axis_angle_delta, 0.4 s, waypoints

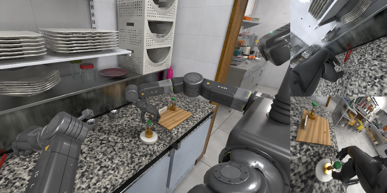R 515 -78 961, 0 0 -100, -55 -83 0, 47, tips 15 15 124, 24 78 125, 6 77 125, -10 41 65, -22 40 58. L 499 451 1097, 31 15 -94, -85 -39 -34, 9, tips 15 -29 124, 15 -64 125, 6 -44 74, -10 -40 66, -21 -39 60. Base. Camera 26 468 1471, 63 -64 -43, -70 -71 4

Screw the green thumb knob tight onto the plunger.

right position: -0.1 0.0 1.7; rotation: 0.15 -0.64 0.75 0.7; thumb: 0.0 0.1 0.0; index: 0.0 0.0 0.0; middle: 0.0 0.0 0.0; ring: 0.0 0.0 0.1; little: 0.0 0.0 0.0
left position: 0.0 0.0 0.0; gripper: 1.0; thumb: 0.0 0.0 0.0; index: 0.0 -0.1 0.1; middle: 0.0 0.0 0.0; ring: 0.0 0.0 0.0; little: 0.0 0.0 0.0
base: 0.0 0.0 0.0
